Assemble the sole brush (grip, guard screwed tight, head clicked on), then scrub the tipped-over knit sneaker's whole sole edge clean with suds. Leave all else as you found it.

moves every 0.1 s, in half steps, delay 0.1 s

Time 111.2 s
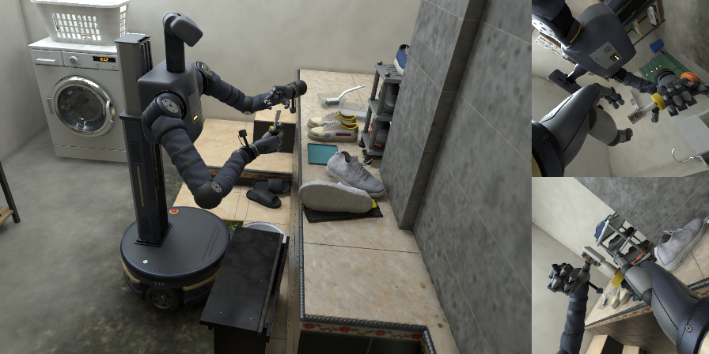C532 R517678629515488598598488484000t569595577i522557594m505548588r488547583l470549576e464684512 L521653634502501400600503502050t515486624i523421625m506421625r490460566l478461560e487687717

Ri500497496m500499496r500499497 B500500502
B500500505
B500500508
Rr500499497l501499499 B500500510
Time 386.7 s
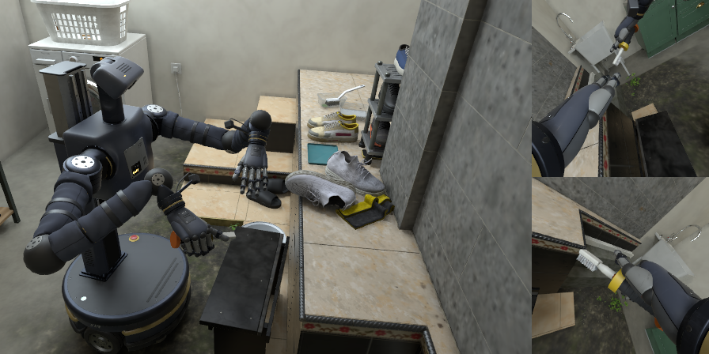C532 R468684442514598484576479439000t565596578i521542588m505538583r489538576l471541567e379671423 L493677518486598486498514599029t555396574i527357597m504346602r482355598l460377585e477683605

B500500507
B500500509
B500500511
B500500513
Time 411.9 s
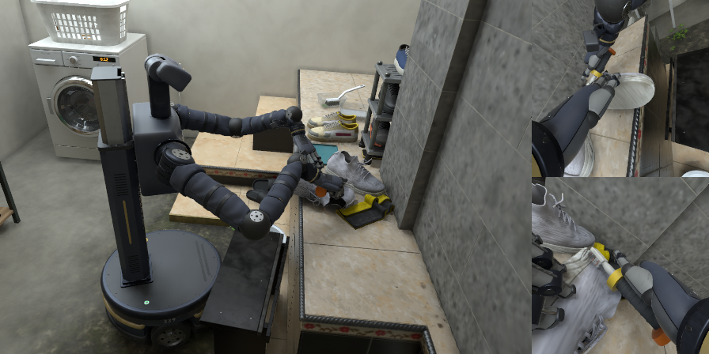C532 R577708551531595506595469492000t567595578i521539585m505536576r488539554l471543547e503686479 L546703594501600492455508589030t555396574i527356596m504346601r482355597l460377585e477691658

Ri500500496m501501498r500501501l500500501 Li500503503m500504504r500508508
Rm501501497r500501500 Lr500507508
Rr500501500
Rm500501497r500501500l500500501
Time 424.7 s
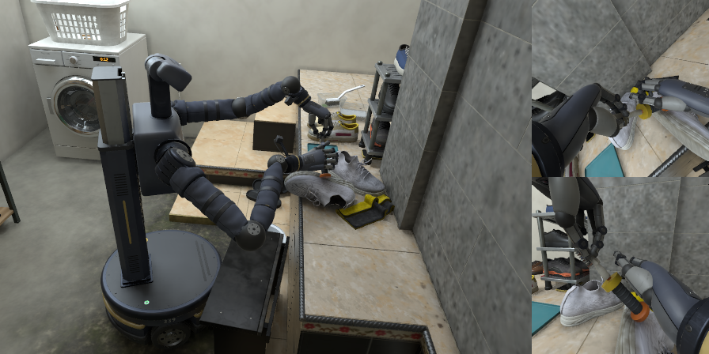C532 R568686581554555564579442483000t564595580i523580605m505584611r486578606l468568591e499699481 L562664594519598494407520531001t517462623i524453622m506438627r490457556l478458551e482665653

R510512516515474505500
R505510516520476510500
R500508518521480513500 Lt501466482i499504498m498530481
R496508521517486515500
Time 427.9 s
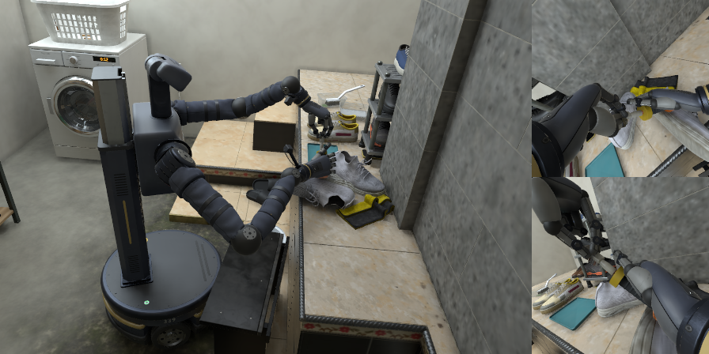C532 R566689589524541588590456496000t566596579i522562593m505555587r488550580l471550574e497701479 L562664593519598494407520532002t514462623i522452622m506438626r490457556l478458551e482665653

Ri500497497r500499497 Lt501473487m499525485
Ri500497497m500498496l500499498 Lt500490497i500499501m500509496
Ri500497497 Lt500501500i500499500m500499500
Rm500498496r500499497 Lt500502500i500498500m500498500
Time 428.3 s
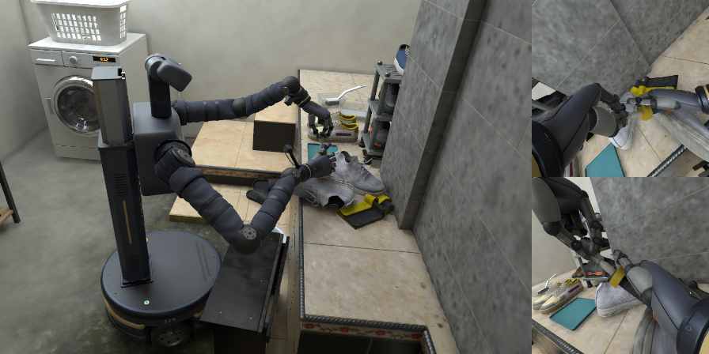C532 R566689589524540588590456496000t566597578i522560592m505554586r488550580l471549573e497701479 L562664593519598494407520532003t514463624i522452622m506437627r490457556l478458551e482665653

Ri500497497l500499498 Lt500503500i500496500m500497500
Rr500499497 Lt499503499i501495500m500496499
Ri500497497m500498496 L500500500t500512499i501484502m500490499r500502504l500501502
Rr500499497 Lt501513500i501483503m500494499r500501504l501502505
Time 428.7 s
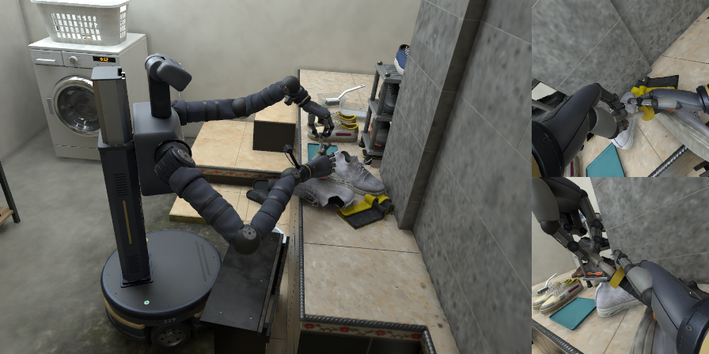C532 R566689589524541588590456496000t566596578i522559592m505553586r488549580l471548572e497701479 L562664594519598494407520532012t514468624i522448622m506434626r490457556l478458551e482664653

Ri500497497m500498496 Lt501512500i501486503r500502507l500501504
Ri500497496m500498495r500499497 Lt501503501i500493502
Lt500498501i500496501m501501500r500500504l500500502
Ri500497496r500499497 Lr500500502
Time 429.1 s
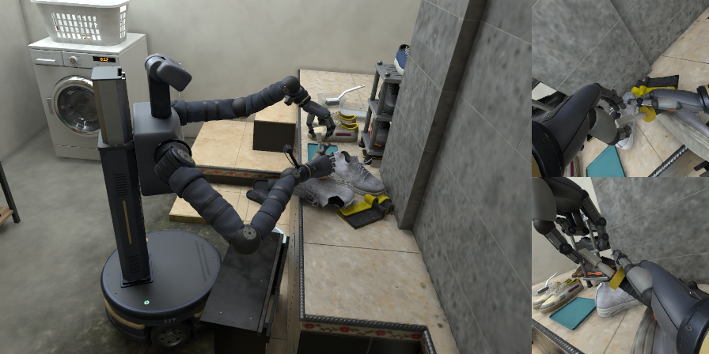C532 R566689589524541588590456496000t566596579i522556591m505551585r488548579l471548571e497701479 L562664594519598495407520532037t515481624i524431625m506428625r490460562l478460556e482664653

Rm500498495 Lt500498500r500500502
Rr500499497l500499498 Lr500500502l500500502
Ri499497496
Rr500499496 Lr500500501
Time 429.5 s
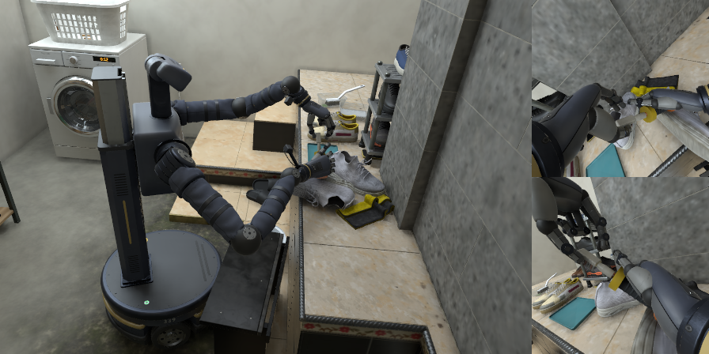C532 R566689589524541588590456496000t566596579i523555590m505550584r488547579l471548571e497701479 L562664594519598495407520532035t515479625i524429626m507429625r490460565l478460558e482664653

Lt500498500l501500501
L499490506e496492507
Ri500497496 L495478513l501501501e498480508
R498494499499502502500 L492458525
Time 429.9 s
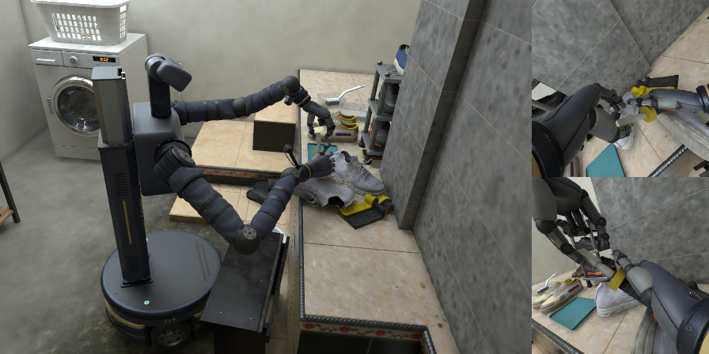C532 R566689589524541588590456496000t566596579i522554589m505550584r488547578l471547571e497701479 L562663594519598495407520532035t515478625i524429626m507429625r490460566l479460559e482664653

R498484495495504502500m500499495 L484448537497502501500t499499499
R497470487487506503500r500499497e512454486 L466464554496514503500
R497462476481508506500m500499496 L449488566497526505500t500501500
R492462458473512509500m500499497 L438514565496536507500
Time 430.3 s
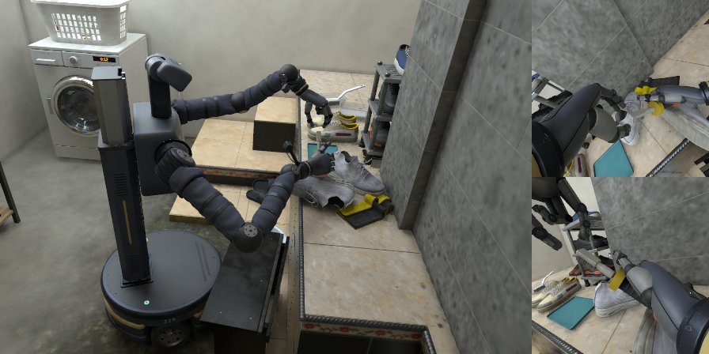C532 R566687588525546585590457496000t566596579i522553589m505549584r488546578l471547571e498696477 L558655602518598492409520535033t515477624i524429626m507429625r490460566l479461560e480660659

R488470440466514510500i500498496 L434536545495544509500
R483478427465516511500m500499496 L443556507495548511500
R483484422465514511500i500498495 L454570472495550511500
R483490422462514512500i500497496m500499495r500499496 L463576454496548512500
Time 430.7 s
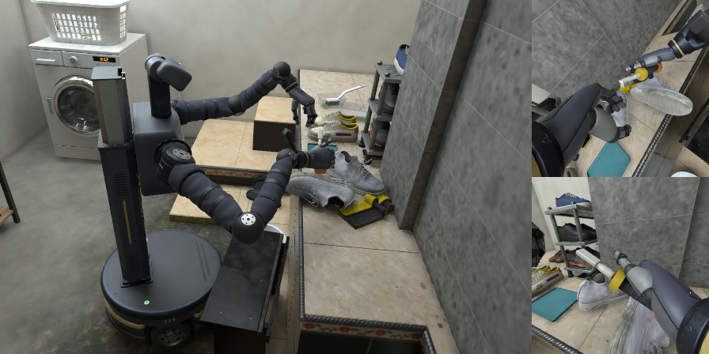C532 R564681575530565570593463496000t566596579i522553589m505549584r488546578l471547570e497682470 L544661610509598485422517561034t515478624i524429626m507429625r490460566l479461560e475670670

R483492422462514512500 L470570453496542512500
R483494424465514511500 L478552464496530507500
R483496422465514511500m500499495 L485534477496520504500
R485500423465514511500 L492516489
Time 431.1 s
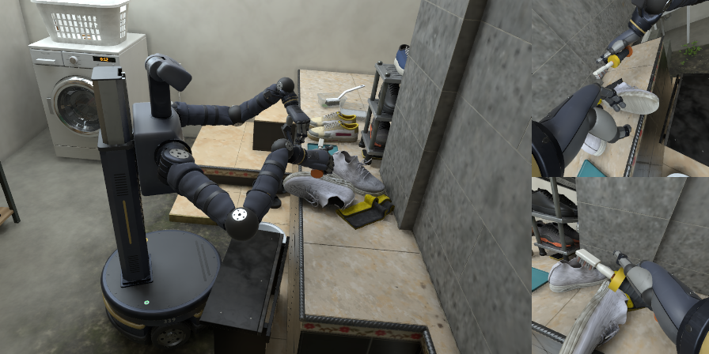C532 R560680557530583547595469494000t566596579i522552589m505548584r488545578l471547570e493674464 L537676601497598481443514581034t515478624i524429626m507429625r490460566l479461560e476681667

R485504423465514511500
R484508425465514511500 L500498500500500500500
R487508424466514510500
R488508427468514511500e487486487
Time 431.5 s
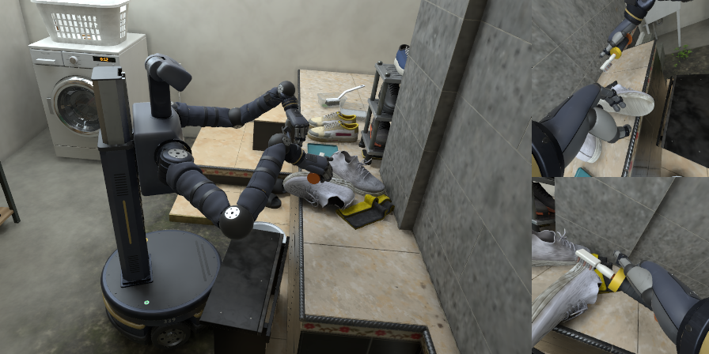C532 R557681539526594521597475491000t566596579i522552589m505548584r488545578l471547570e490670461 L536678600495598480447514583034t515478624i524429626m507429625r490460566l479461560e476682666

R489508434470514510500e488484487
R491506451477510506500e492492494
R494504468484506505500
R497502485
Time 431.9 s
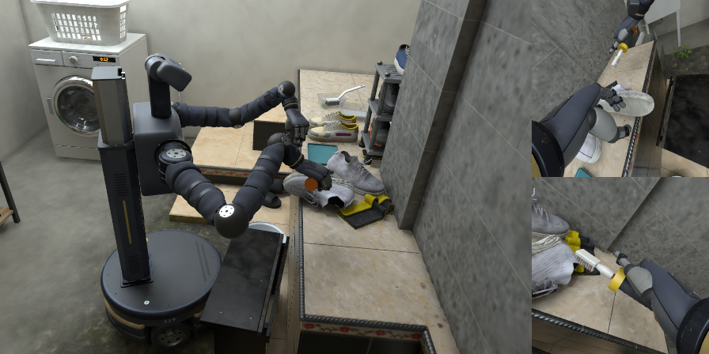C532 R554683524521598498597479487000t565596579i522552589m505548584r488545578l471547570e487667458 L536677600495598480447514583034t515478624i524429626m507429625r490460566l479461560e476682666

hold
hold
hold
R500500500 B499500502
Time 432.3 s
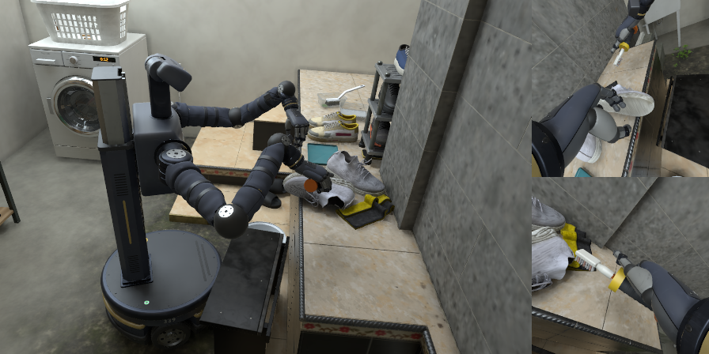C532 R554684522520598495597480487000t565596579i522552589m505548584r488545578l471547570e487667458 L536677600495598480447514583034t515478624i524429626m507429625r490460566l479461560e476682666

B498500504
B497500507
B496500509
B494500511
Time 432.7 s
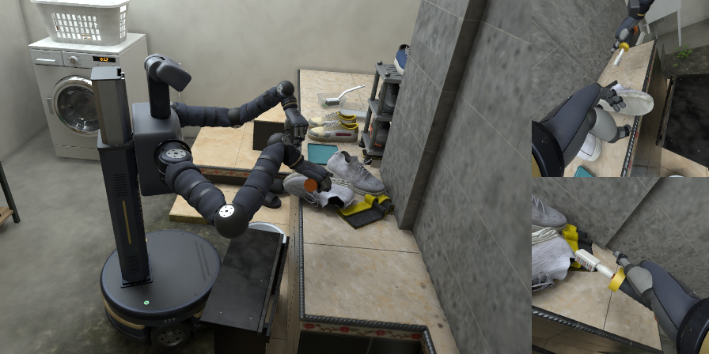C532 R554684523520598495597480488000t565596579i522552589m505548584r488545578l471547570e487667459 L535677601496598480446514583034t515478624i524429626m507429625r490460566l479461560e474682667

B493500513
L497500501 B493500515
B493500516
B492500516
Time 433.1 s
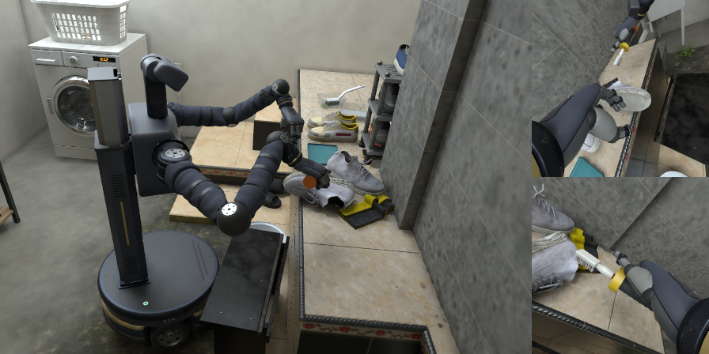C532 R553684528520598496598480492000t565596579i522552589m505548584r488545578l471547570e489667461 L531677605496598480443514581034t515478624i524429626m507429625r490460566l479461560e468682668

B491500517
B491500517
B492500516
B493500515
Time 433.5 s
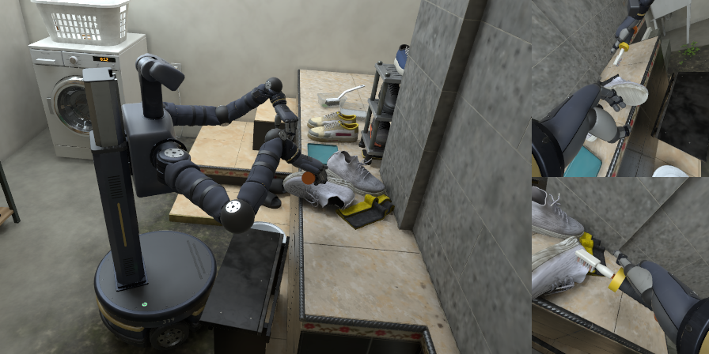C532 R551684534520598497598480497000t565596579i522552589m505548584r488545578l471547570e491668465 L526678610497598480439514578034t515478624i524429626m507429625r490460566l479461560e460682671

B493500514
B494500512
B495500510
B496500507
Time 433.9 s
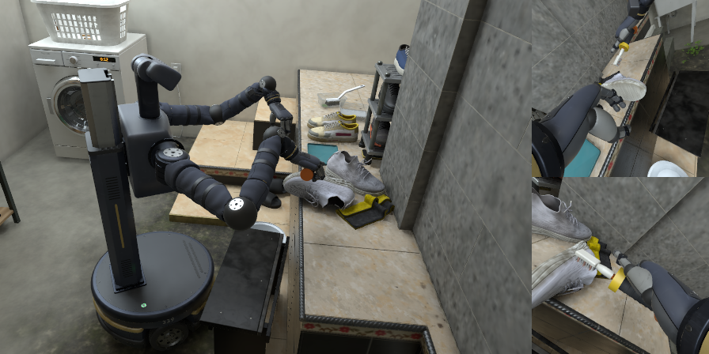C532 R550684540520598497598480501000t565596579i522552589m505548584r488545578l471547570e492668468 L522678615498598480435514575034t515478624i524429626m507429625r490460566l479461560e453682672

B497500505
hold
B499500502
B499500503
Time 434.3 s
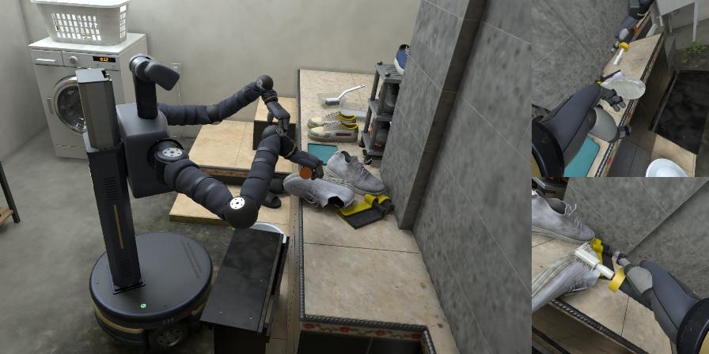C532 R549684542520598498598480502000t565596579i522552589m505548584r488545578l471547570e493668469 L520678616499598480434514574034t515478624i524429626m507429625r490460566l479461560e450682672

B498500505
B496500508
B494500511
B493500513
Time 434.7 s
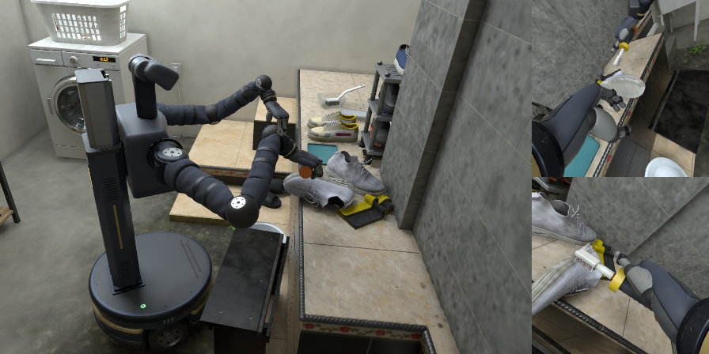C532 R549684544520598498598480504000t565596579i522552589m505548584r488545578l471547570e493668470 L518678618499598480433514573034t515478624i524429626m507429625r490460566l479461560e447682673

B493500514
B493500515
B492500517
B491500517
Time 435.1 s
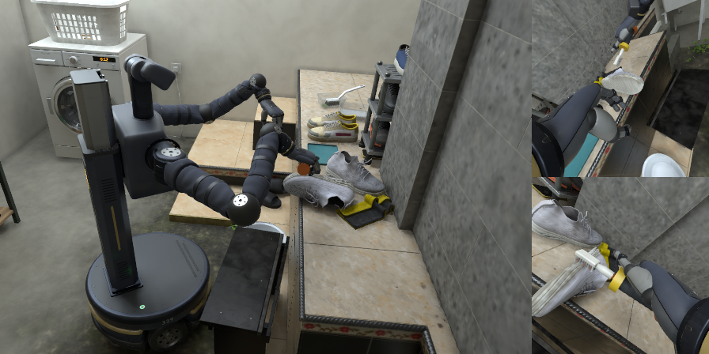C532 R547684549520598499598480508000t565596579i522552589m505548584r488545578l471547570e495668473 L513678621500598480430514570034t515478624i524429626m507429625r490460566l479461560e440682673

B491500517
B492500516
B493500515
B493500513
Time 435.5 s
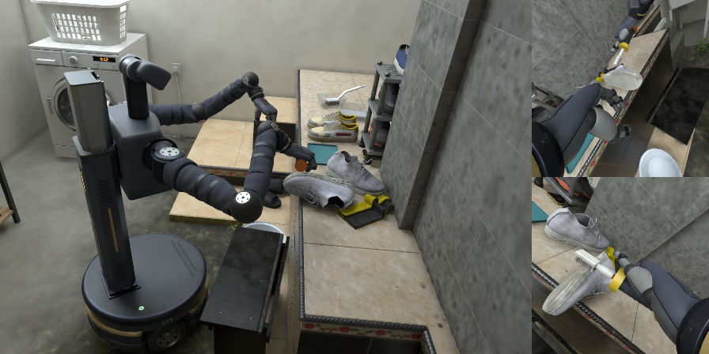C532 R545684555520598500597480513000t565596579i522552589m505548584r488545578l471547570e496668476 L507678626501598480427514566034t515478624i524429626m507429625r490460566l479461560e431682674

B494500511
B495500509
B497500507
B498500505
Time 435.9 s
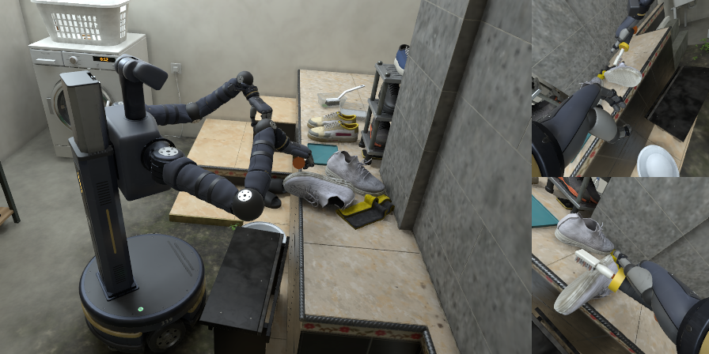C532 R543684559520598501597480516000t565596579i522552589m505548584r488545578l471547570e497667479 L502678628502598480424515564034t515478624i524429626m507429625r490460566l479461560e425682674

hold
B499500502
B498500503
B497500506
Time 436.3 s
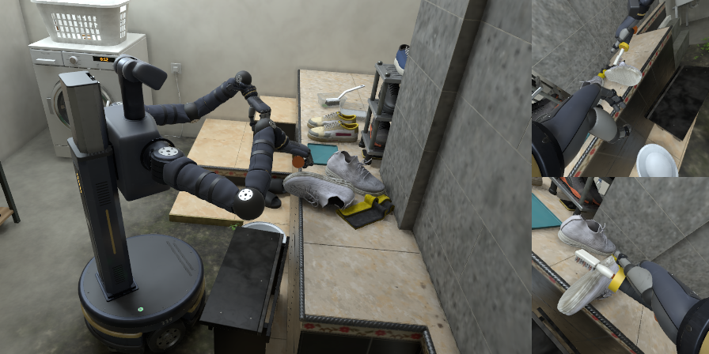C532 R542684561520598501596480517000t565596579i522552589m505548584r488545578l471547570e497668480 L501678629502598480424514563034t515478624i524429626m507429625r490460566l479461560e423682674

B496500509
B494500511
B493500513
B493500515
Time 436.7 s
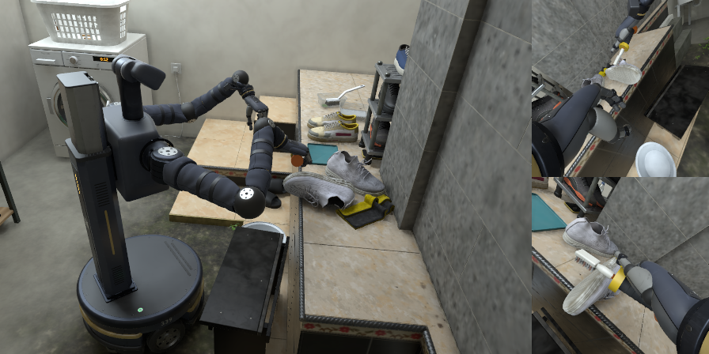C532 R541684564520598501596480520000t565596579i522552589m505548584r488545578l471547570e498668481 L498678631502598480422514561034t515478624i524429626m507429625r490460566l479461560e419682674

B492500516
B492500516
B492500517
B492500517
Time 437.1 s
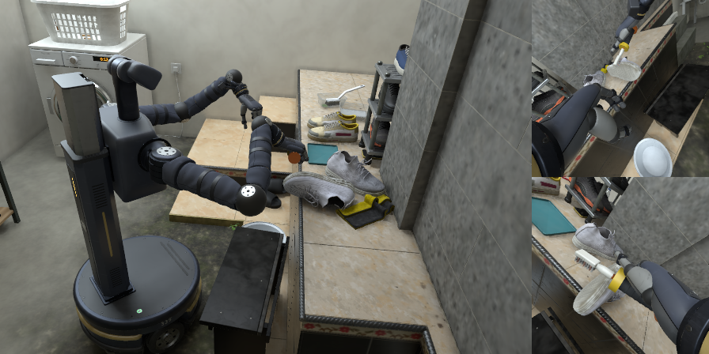C532 R538684569520598502595480524000t565596579i522552589m505548584r488545578l471547570e499668485 L492678635503598480419514557034t515478624i524429626m507429625r490460566l479461560e411682674

B492500516
B492500515
B493500513
B494500511
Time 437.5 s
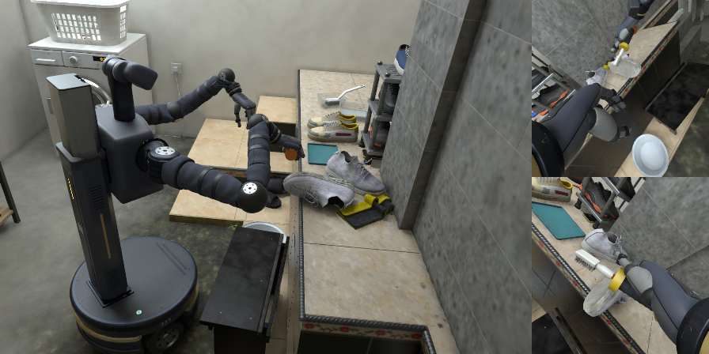C532 R534684574520598503594480529000t565596579i522552589m505548584r488545578l471547570e500668489 L486678638504598480417514553034t515478624i524429626m507429625r490460566l479461560e403682673

B495500509
B497500507
B498500504
hold
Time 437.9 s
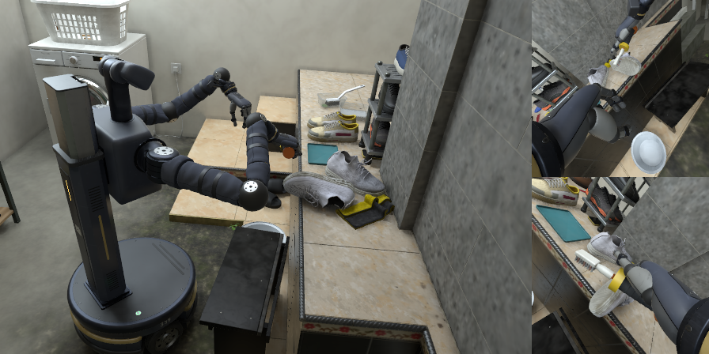C532 R532684577520598504593480531000t565596579i522552589m505548584r488545578l471547570e500668491 L482678639505598480415514551034t515478624i524429626m507429625r490460566l479461560e398682672

B498500503
B497500507
B495500511
B493500513
